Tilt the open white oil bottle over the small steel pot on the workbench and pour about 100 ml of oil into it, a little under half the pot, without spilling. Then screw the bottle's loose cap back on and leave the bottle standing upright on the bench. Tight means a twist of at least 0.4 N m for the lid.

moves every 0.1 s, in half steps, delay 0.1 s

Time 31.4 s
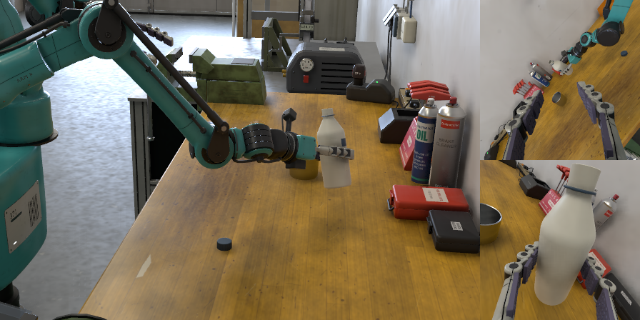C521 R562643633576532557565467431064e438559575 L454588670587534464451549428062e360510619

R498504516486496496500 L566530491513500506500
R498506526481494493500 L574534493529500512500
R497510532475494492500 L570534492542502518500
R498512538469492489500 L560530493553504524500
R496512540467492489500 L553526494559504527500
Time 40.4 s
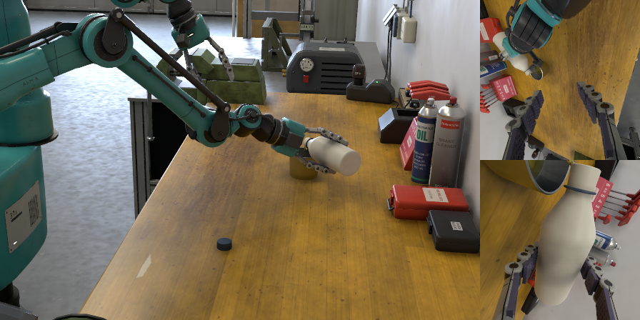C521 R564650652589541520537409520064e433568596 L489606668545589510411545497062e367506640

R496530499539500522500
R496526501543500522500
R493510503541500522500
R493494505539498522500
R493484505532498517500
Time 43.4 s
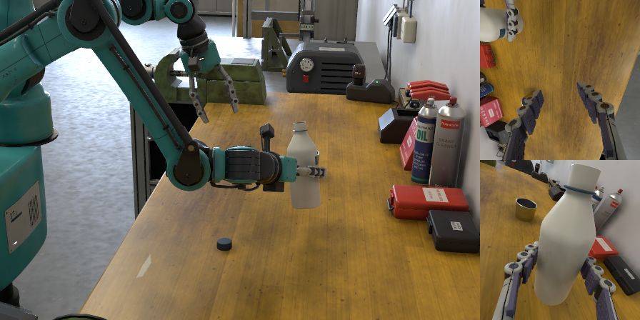C521 R538642596554532578584488447063e437550549 L492617628529595507406530486062e383507639

R438494358528494514500 L507536357491490517500
R438496358 L506536359491492517500
R436502357508496503500 L508538360491492517500
R438510360 L508540362493492517500
R443526375 L508546364493490517500
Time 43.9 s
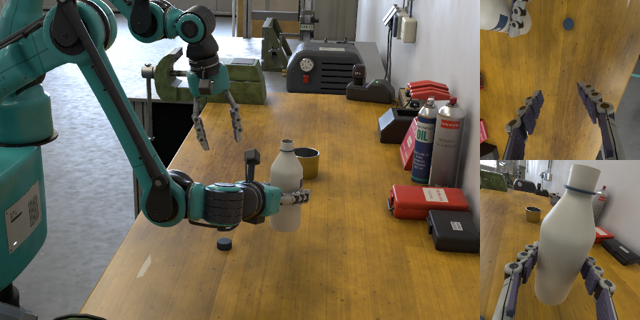C521 R528642571550526583586499448064e436552535 L494624603519598505404520479062e396510633

R452546396500498500500 L507554368493490517500
R466556426 L506570378493490517500
R480556457 L506586392493490517500
R491544480 L504594418493490517500
R495532495 L500596443494492515500
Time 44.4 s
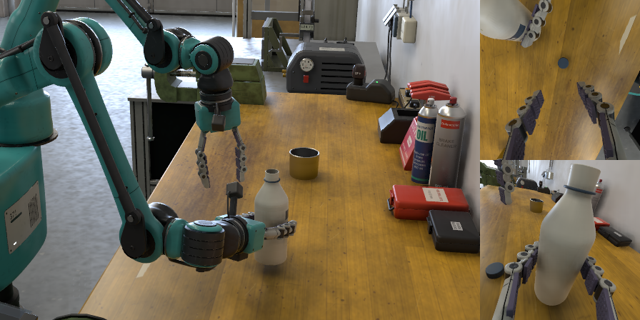C521 R521651554549525583586500449064e435558523 L496638579507600503404508472062e412519620

R496520499 L499582467494494511500
R496514501 L496562485497496510500
L499538496
R498502502 L498518502
hold
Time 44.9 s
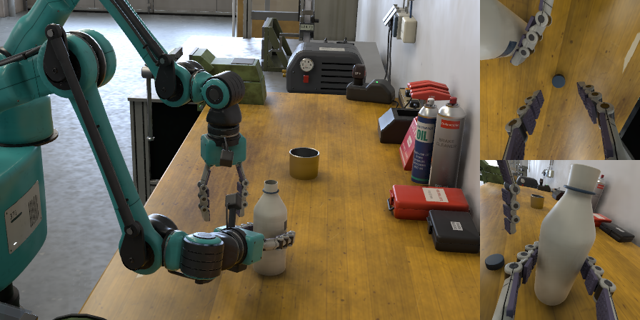C521 R520655553549525583586500449064e437562521 L496652573500600500405500468062e423529612

hold
hold
hold
hold
hold
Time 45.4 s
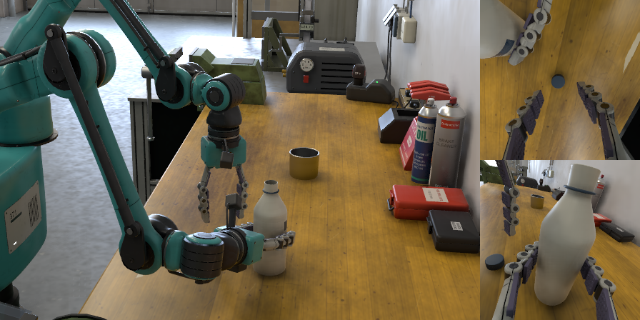C521 R520655553549525583586500449064e437563521 L496652573499600500405500468062e424529612

L501496504
hold
hold
L499498504
hold
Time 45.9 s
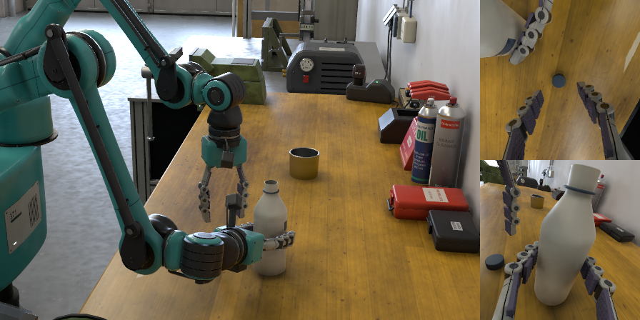C521 R520655553549525583586500449064e437563521 L496652573499600500405500468062e424529613

hold
L500506502
L500518502
L502540502
L502560502
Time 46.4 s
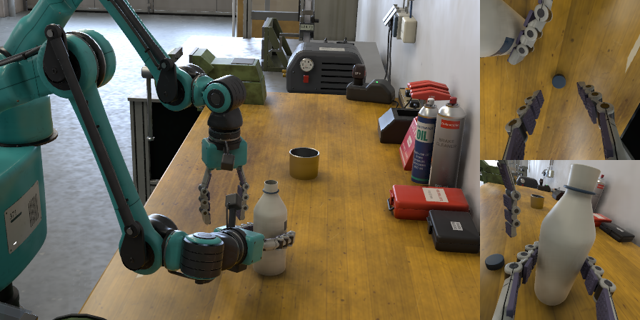C521 R520655553549525583586500449064e437563521 L496655573499600500405500468062e425531612

L500570502498500498500
L500566502498500498483
L498552502
L498536502
hold
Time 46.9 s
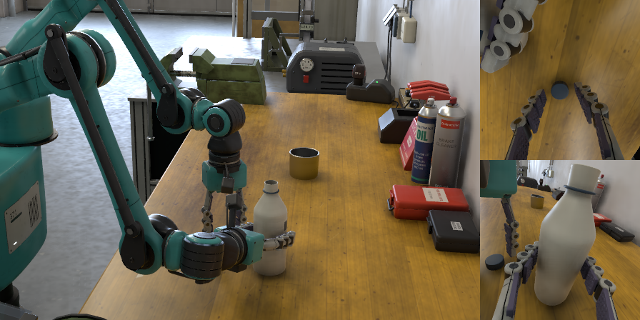C521 R520655553549525583586500449064e437563521 L496667573500600500405500468045e431537609

hold
L500500502
L500498502500500500470
hold
hold
